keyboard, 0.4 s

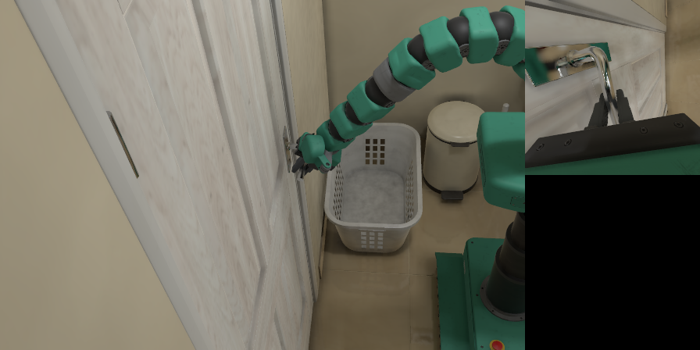R -59 1186 1037, -56 82 13, 81 57 -12, 16. Camera 2193, -10 75 65, 99 13 0

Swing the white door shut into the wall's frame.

> d4 r2 s1 k1 x16
